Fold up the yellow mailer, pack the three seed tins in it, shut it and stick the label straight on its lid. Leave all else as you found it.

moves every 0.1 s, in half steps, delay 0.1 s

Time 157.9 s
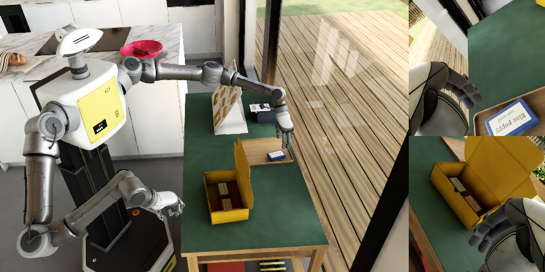C538 R457743447500600500586500551035t514525634i525576636m506576635r489543571e357720407 L587761571499600500471500596064t512489634i525409636m507409636r489457572e501684611

hold
L494496497
hold
hold
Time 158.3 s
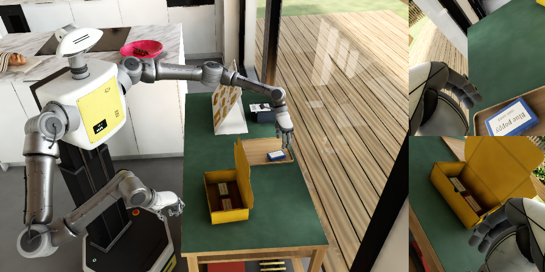C538 R457743447500600500586500551035t514525634i525576636m506576635r489543571e357720407 L587761570500600500471500596064t512489634i525409636m507409636r489457572e501684612

hold
hold
L481526486
L469552473
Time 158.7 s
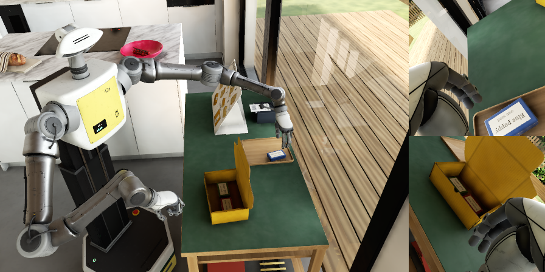C538 R457743447500600500586500551035t514525634i525576636m506576635r489543571e357720407 L586761571500600500471500596064t512489634i525409636m507409636r489457572e501684612

L470560475
L480554484t500498500i500501500m500502500
L488546491t501495500i500504499m500506499
L494536497t501492500i500508499m500509499
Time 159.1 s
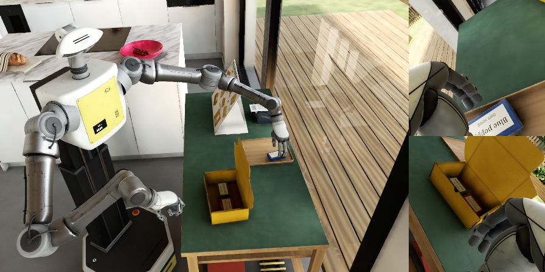C538 R457743447500600500586500551035t514525634i525576636m506576635r489543571e357720407 L582773566499600500471500596064t512489634i525409636m507409636r489457572e499690612

L495520498t502490500i500509500m500510500
Lt502490500i500510500m500505500
Lt500502500i500504500m499500500
Lt500494499m499504499r500500499
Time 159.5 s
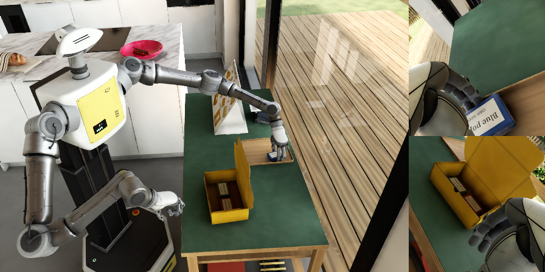C538 R457743447500600500586500551035t514525634i525576636m506576635r489543571e357720407 L581779565499600500471500596047t513481634i525418635m507418636r489457572e499694609

Lt502477495i499509498m499512497r500500497
Lt504462489i498516496m500518494
Lt504460487i498519495m500519493r500500497
Lt504459487i498521495m499521493r500500497
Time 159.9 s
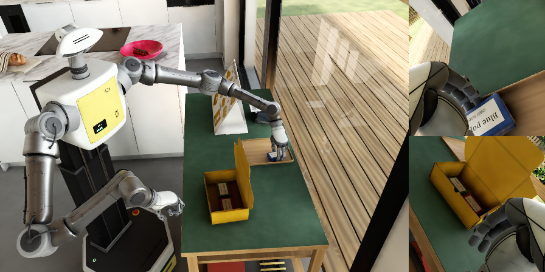C538 R457743447500600500586500551035t514525634i525576636m506576635r489543571e357720407 L581779565500600500471500596044t514480634i525420635m507419635r489457569e499694609

Lt504460486r500500497
Lt504459486m499521493r500500497
Lt504460487i499519496r500499497
Lt504462488m500519494r500499497
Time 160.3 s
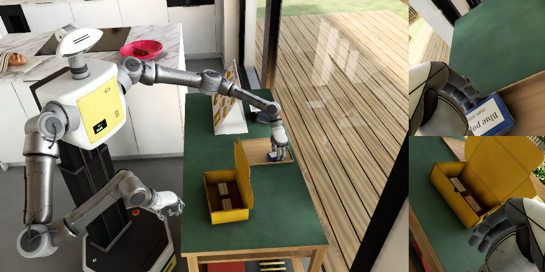C538 R457743447500600500586500551035t514525634i525576636m506576635r489543571e357720407 L581779565500600500471500596043t514480634i525420635m506420635r489457565e499694609

Lt503464489i498517496m500518494r500499497
Lt503466490i498516496m499517495r500499498
L496494500t502469491i498515497m499516495
L496492502t502470492i499514497m499515496r500498499
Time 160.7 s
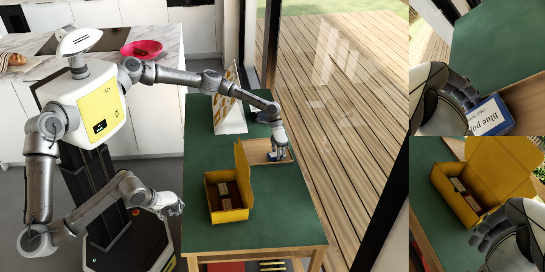C538 R457743447500600500586500551035t514525634i525576636m506576635r489543571e357720407 L581779565500600500471500596043t514480634i525420635m507420635r489455561e499694609

Lt502470492
Lt502471492
Lt502471493
Lt502471492
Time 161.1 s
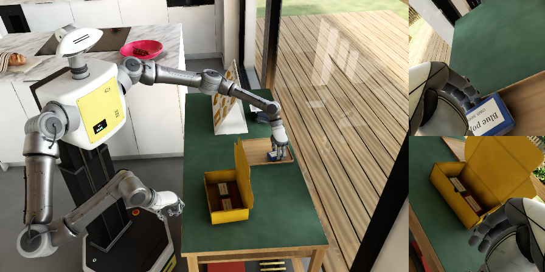C538 R457743447500600500586500551035t514525634i525576636m506576635r489543571e357720407 L581778566500600500471500596044t514480634i526420635m507420635r489453560e499694609

L496472497500498500500t502468491m500516495
L496428497500494500500t502468491
L486406492501486497500t503466491i498516497m499517495
L469412476501476497500t503466490e492424577
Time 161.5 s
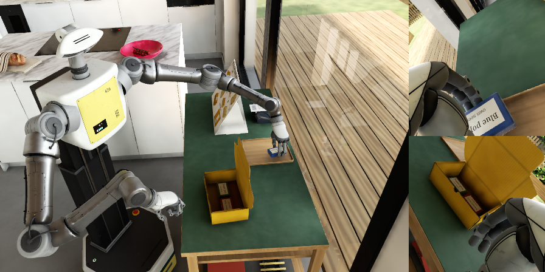C538 R457743447500600500586500551035t514525634i525576636m506576635r489543571e357720407 L582769565500600500468499595043t514480634i526420635m507420635r489453560e499689614

L450440459500468500500t503466490e494426556
L438470445498464501500t503467491
L430488436498464501500t503467491m500516495e491474525
L426494431498464501500t503468491i499515496e490518519
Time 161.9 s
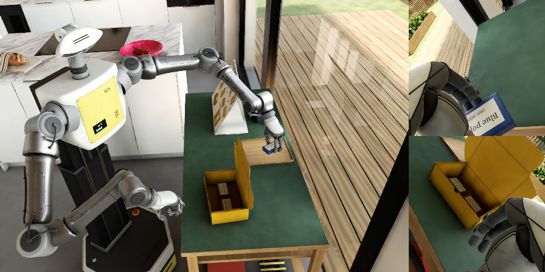C538 R457743447500600500586500551035t514525634i525576636m506576635r489543571e357720407 L571759556500600501447499585043t514480634i525420635m507420635r489453560e497674628

L426494431498464501500t502468491e487542514
L427494433497462499500t502469492
L429492434497462499500t503467491
L429492434497462499500t503466491i498515497
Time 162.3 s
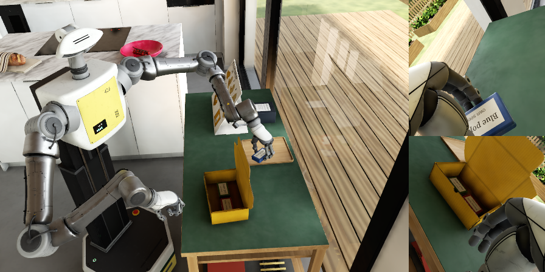C538 R457743447500600500586500551035t514525634i525576636m506576635r489543571e357720407 L558758543500600501428499570043t514480634i526421635m507420635r489453560e494679632

L431492433500462500500t503466491
L431494433500462500500t503466491
L429494434500462500500t503467491e514540438
L429494434500462500500t503467491
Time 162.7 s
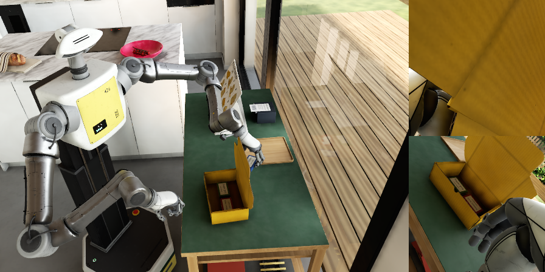C538 R457743447500600500586500551035t514525634i525576636m506576635r489543571e357720407 L543756529500600500412500547043t514480634i526420635m507420635r489453560e495690626

L429492434501462502500t503468491
L428494435503462501500t503467491
L429492434503462501500t503468491e508538398
L428494432503462501500t503468491e508524390
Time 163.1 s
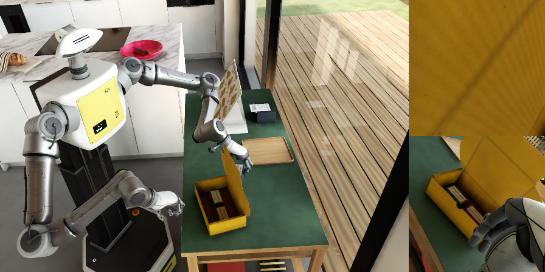C538 R457743447500600500586500551035t514525634i525576636m506576635r489543571e357720407 L526755513500600499402501517043t514480634i526420635m507420635r489453560e497699611

L429494434503462501500t503468491e502524387
L434494438503464501500t503467491e492528390
L447494454505472502500t503467491
L472496479505486502500t503468491
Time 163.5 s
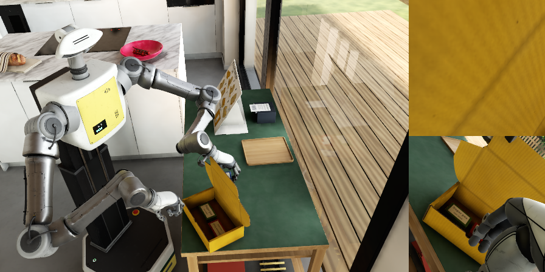C538 R457743447500600500586500551035t514525634i525576636m506576635r489543571e357720407 L512754499501600498400500491043t514480634i526420635m507420635r489453560e497705589

L493500495t503468491
Lt503468491
Lt503467491
L499498503t503467491
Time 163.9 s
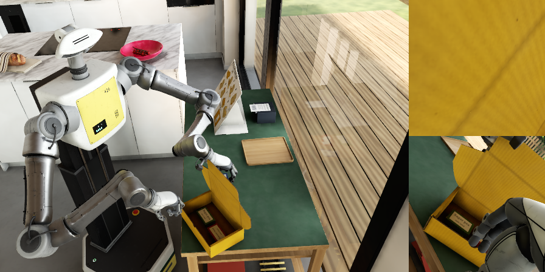C538 R457743447500600500586500551035t514525634i525576636m506576635r489543571e357720407 L510754498500600500401500487043t514480634i526421635m507420635r489453560e496707583

Lt503468491
L500500504t503468491
L502502504t503468491
Lt503467491
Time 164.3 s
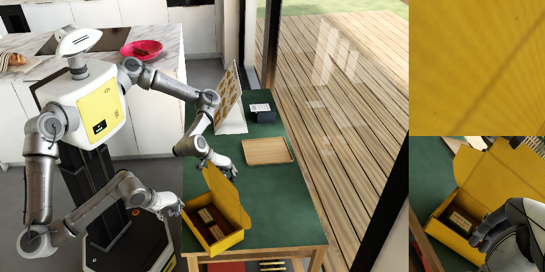C538 R457743447500600500586500551035t514525634i525576636m506576635r489543571e357720407 L510754498500600500401500488043t514480634i526421635m507420635r489453560e496707583

Lt503467491
L499498503t503468491
Rt500499500i500501500m500501500 Lt503468491
Rt500498500i500502500m500502500 L495498528t503468491
R499498503 L492498559t503467491
R525512512 L489498579t503467491
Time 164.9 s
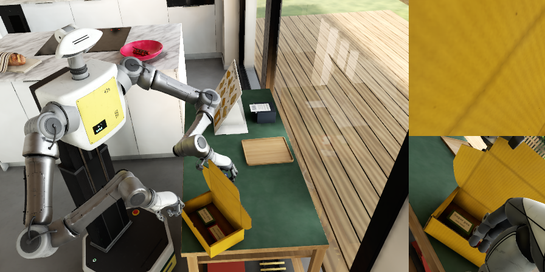C538 R457743447500600500586500551037t514524634i525577636m506577635r489543571e357720407 L510754500500600500401500488043t514480634i526421635m507420635r489453560e496707585

R561532519t500499500 L487498585t503468491
R582544524 L489500584t503468491e497492577
R586544523 L491500583t503468491e494488576
R576540522499502498500 L488498582t503467491e491488578
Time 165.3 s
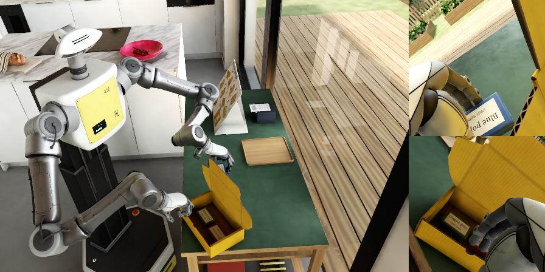C538 R467749450499600501586500552039t514523634i525578636m506578635r489543571e367723411 L508754517500600500401500487043t514480634i526421635m507420635r489453560e495707602

R562532518 L485498581t503467491e486486578
R536518512 L484498582t503467491e483482578
R515506506 L485498581t503468491e482478579
L485498581t503468491e479476578
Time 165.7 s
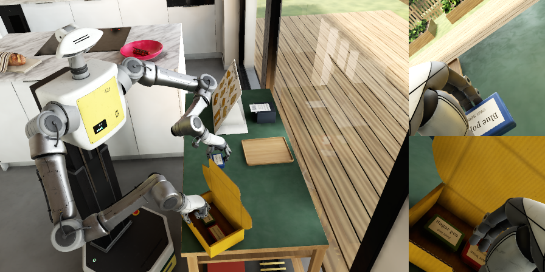C538 R481756453499600501586500551039t514523634i525578636m506578635r489543571e378726417 L506754532500600500401500488043t514480634i526420635m507420635r489453560e492704619

L487498580t503468491e476472577
R497498499 L487498580t504467491e472468577
L486498578t504467491e468466575
L490498556t504467491e478470551
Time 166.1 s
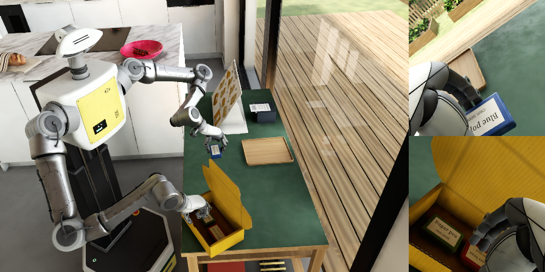C538 R482757453500600500586500551039t514523634i525578636m506578635r489543571e379727417 L503754552500600500401500488043t514480634i526420635m507420635r489453560e486698637

L495498523t504468491
Lt504468491
Lt504468491
L497498499t504467491
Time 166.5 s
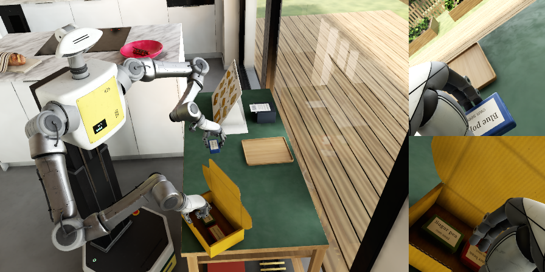C538 R481757453500600500586500551039t514523634i525578636m506578635r489543571e378726417 L502754559500600500401500488043t514480634i526421635m507420635r489453560e483694644

Lt504467491
Lt504467491
R496496500 L496498500t504468491
Lt504468491
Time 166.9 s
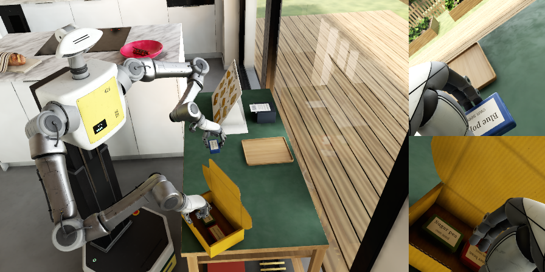C538 R482757453500600500586500551039t514523634i525578636m506578635r489543571e378727417 L502754559500600500401500487043t514480634i526420635m507420635r489453560e483694644

Lt504468491
Lt504467491
Lt504467491
R496508497 Lt504467491
R488534495t500501500i500499500m500499500 Lt504468491
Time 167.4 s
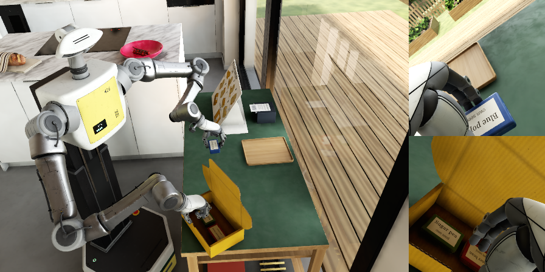C538 R481757453500600500586500551039t514523634i525578636m506578635r489543571e378726417 L502754559500600500401500487043t514480634i526420635m507420635r489453560e483694644

R485556494 Lt504468491
R488558495 Lt504468491
R492550498 Lt504467491
R496538500 Lt504467491
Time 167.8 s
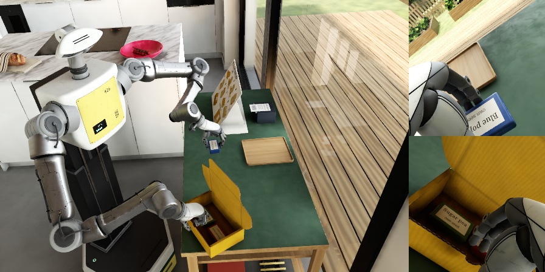C538 R479766452500600500586500551038t514524634i525578636m506578635r489543571e375730419 L502754559500600500401500487043t514480634i526421635m507420635r489453560e483694644

R498528501 Lt504467491
R498514501 Lt504468491
Lt504468491
Lt504468491
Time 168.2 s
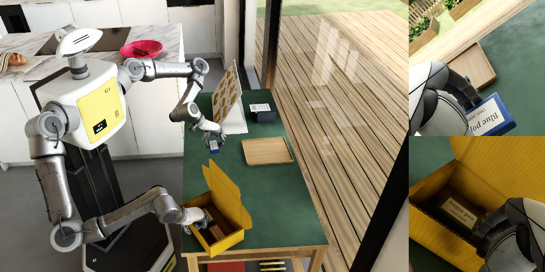C538 R479773452500600500586500551037t514524634i525577636m506577635r489543571e373732421 L502754559500600500401500487043t514480634i526420635m507420635r489453560e483694644

Rt500502500i500497500m500498500 Lt504467491
Rt501504500i500494500m500495500 Lt504467491
Lt504467491
Rt501504500i500494500m500495500 Lt504468491
Ri500494500m500495500 Lt504468491
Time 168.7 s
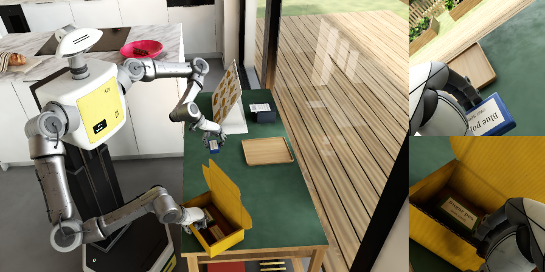C538 R479773452500600500586500551029t515527634i525572636m506573635r489543571e373732421 L502754559500600500401500487043t514480634i526420635m507420635r489453560e483694644

Rt500503501i500494500m500495500 Lt504468491
Rt500503501i500494500m500495500 Lt504467491
Rt501504500i500494500m500495500 Lt504467491
Rt501506500i500494500m500495500 Lt504467491
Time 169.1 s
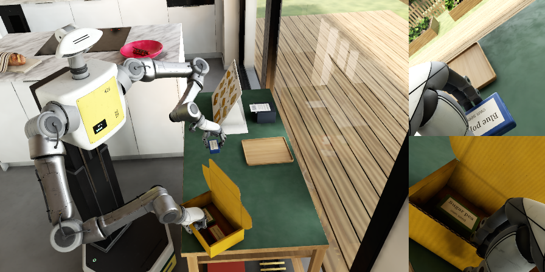C538 R479773452500600500586500551018t515531635i525564636m506566635r489543571e373732421 L502754559500600500401500487043t514480634i526420635m507420635r489453560e483694644

Rt501506500i500494500m500495500 Lt504468491
Rt501505500i500494500m500495500 Lt504468491
Rt501506500m500495500 Lt504468491
Rt501506500i500497499m500495500 Lt504467491
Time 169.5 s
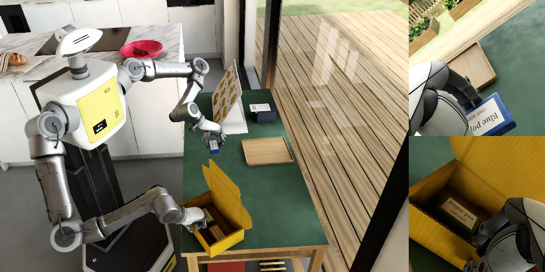C538 R479773452500600500586500551004t516538635i526557636m506560636r489543571e373732421 L502754559500600500401500487043t514480634i526421635m507420635r489453560e483694644

R497500499t501505500m500496500 Lt504467491
Rt501510496i498493497m500496497r500500499 Lt504467491
Rt503524489i496485494m499490493r500500497 Lt504468491
Rt505537480i494479490m499483489 Lt504468491
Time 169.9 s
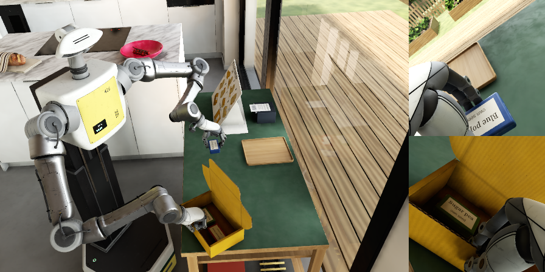C538 R479773452500600500586500551000t517541634i526556636m506557635r489544571e373732421 L502754559500600500401500487043t514480634i526420635m507420635r489453560e483694644

Rt505538480i494478490m499483490r500500497 Lt504468491
Rt505537480r500500497 Lt505467491
Rt505537480r500500497 Lt505467491
Rt504537479r500500497 Lt505467491
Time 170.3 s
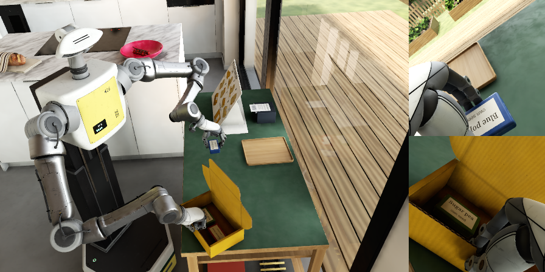C538 R479773452500600500586500551000t517542634i525555636m506556634r489544567e373732421 L502754559500600500401500487043t514480634i526420635m507420635r489453560e483694644

Rt504537480r500501497 Lt505468491
Rt504537480r500501497 Lt505468491
R499498498t504537480r500501497 Lt505468491
Rt504537480r500501498 Lt505467491
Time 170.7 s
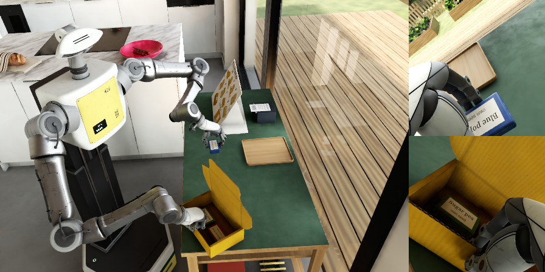C538 R479773452500600500586500551000t517543634i525555636m506556634r489545563e373732421 L502754559500600500401500487043t514480634i526421635m507420635r489453560e483694644

Rt504537480 Lt505467491
Rt504537480r500502499 Lt505467491
Rt504537480 Lt505468491
Rt504537480 Lt505468491
R502498517500504500500t503537480 Lt505468491
R509498541500512500500t503537480 Lt505467491
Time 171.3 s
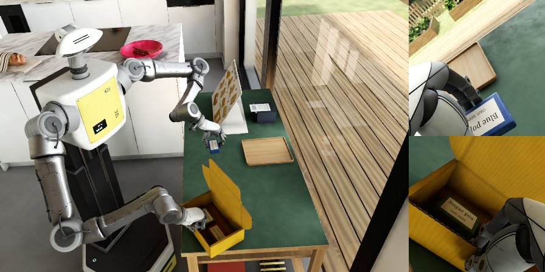C538 R479773452500600500586500550000t517542634i525555636m506556634r489547560e373732421 L502754559500600500401500487043t514480634i526421635m507420635r489453560e483694644

R513498557498518501500t503537480 Lt505467491
R513496561498518501500t503537480m499485491 Lt505467491
R513496561499518498500t503537480i495478489 Lt505468491
R512498559499518498500t503537480 Lt505468491
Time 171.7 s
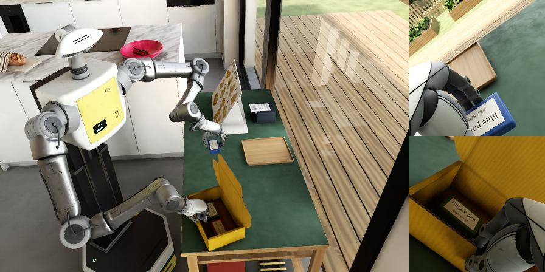C538 R482773462499600500591500541000t517542634i525556636m506555634r489547560e377737428 L502754559500600500401500487043t514480634i526420635m507420635r489453560e483694644

R514500559500518500500t503537480 Lt505467491
R514498559500518500500t503537480
R514498559499518498500t503537480
R516498558499518498500t503537480
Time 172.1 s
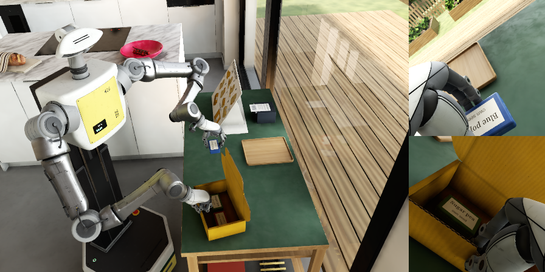C538 R486773475500600501596500528000t517542634i525555636m507555634r489547560e381743438 L502754559500600500401500487043t514480634i526420635m507420635r489453560e483694644

R516498558500518500500t503537480
R515498556498518501500t503537480
R514498554497516499500t503537480e529506544
R514496550499514498500t503537480e531496524
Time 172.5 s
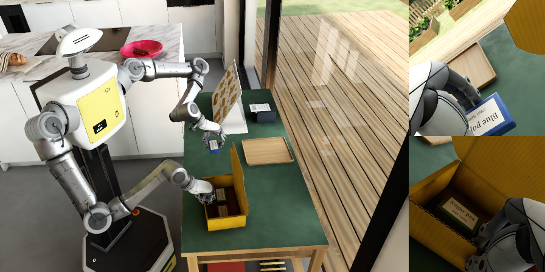C538 R490773489500600500599500513000t517542634i525555636m507555634r489547560e387747450 L502754559500600500401500487043t514480634i526420635m507420635r489453560e483694644

R512498542500512500500t503537480e532488508
R510498538500512500500t502537480e533484502
R506498527t502537480e523488501
Rt502537480e512494500
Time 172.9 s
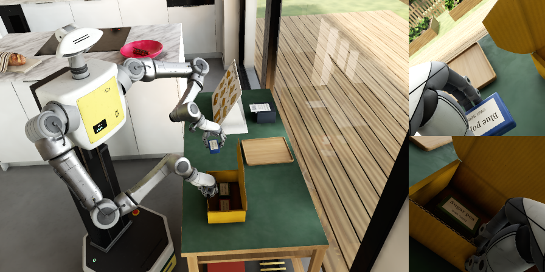C538 R493773498500600500600500504000t517542634i525555636m507555634r489547560e393745454 L502754559500600500401500487043t514480634i526420635m507420635r489453560e483694644

R498496501500500500500t502537480
Rt502537480
Rt501533484i495481491m498487493
Rt500516494i498491497m499494497
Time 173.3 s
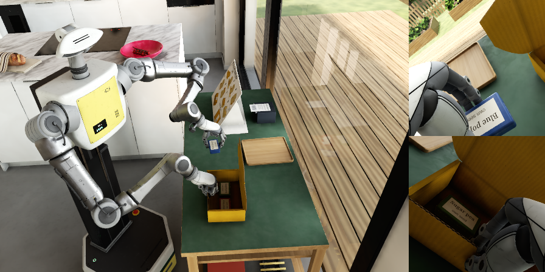C538 R493773498500600500600500503000t517542634i525555636m507555634r489547560e394745454 L502754559500600500401500487043t514480634i526420635m507420635r489453560e483694644

Rt500500499i499500500m499500500
Rt500499500i499500500
Ri500503501m500501500
Ri500506501
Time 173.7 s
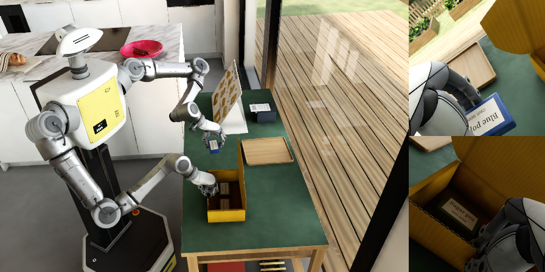C538 R493773498500600500600500503001t517539634i525556636m507556635r489547560e394745454 L502754559500600500401500487043t514480634i526420635m507420635r489453560e483694644

Rt500500499m500502499
Rt499496499i500506499m500506499r500499502
R497498499t499492500i500510500m500510501r500498505
Rt498490500i500511499m500512501r500499506
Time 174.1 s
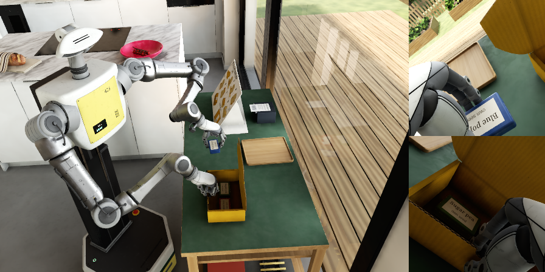C538 R493773498500600500600500503005t517538634i525559637m507559634r489547561e394745454 L502754559500600500401500487043t514480634i526420635m507420635r489453560e483694644

Rt499491500i501511499m499511501r500499506
Rt499496500r500499505
Rr500498504
hold
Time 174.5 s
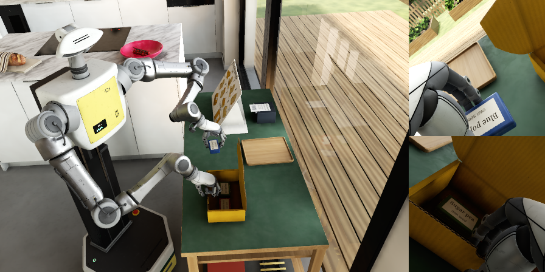C538 R493773498500600500600500503029t515527634i526573635m507573635r489544569e394745454 L502754559500600500401500487043t514480634i526420635m507420635r489453560e483694644

hold
R496470497
R494428494
R481418474500492500500
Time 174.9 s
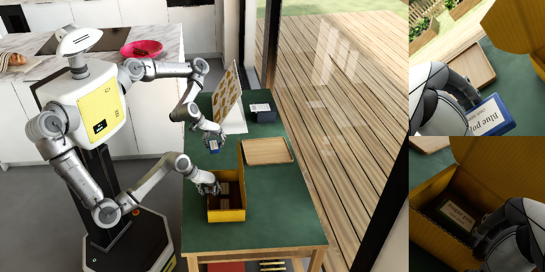C538 R493768498500600500600500503030t515527634i526573635m506574635r489543571e395744453 L502754559500600500401500487043t514480634i526420635m507420635r489453560e483694644

R462434448500484500500
R451452429500480500500
R446466418501478502500 L495496496
R445472416501478502500e448470414 L499498473
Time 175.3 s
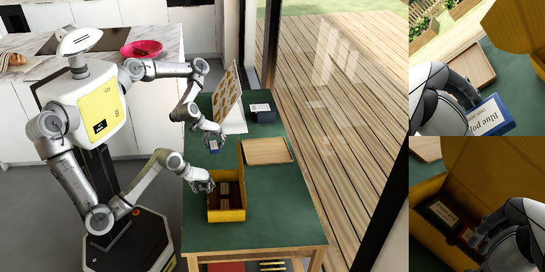C538 R485755487501600500599499515030t515528634i526573635m506574635r489543571e392741443 L502754559500600500401500487043t514480634i526420635m507420635r489453560e483694644

R443474417501478502500 L504498441500502500500
R444474415501476502500 L507498421500504500500
R443476413501476502500 L506496415500506500500
R442474415501476502500 L506496415499506498500
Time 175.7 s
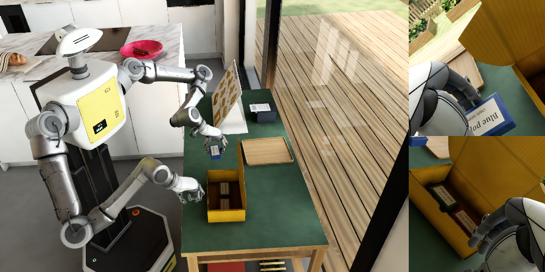C538 R474750469501600500595500531030t515528634i526573635m506574635r489543571e379734425 L503754546499600500401499489043t514480634i526420635m507420635r489453560e487700634

R443474417501478502500 L507496416499506498500e527518417
R442474415500478500500 L507498416e524514416
R443474417500478500500 L507498416500504500500e519514419
R458480441501484502500 L507496416500506500500e515512419
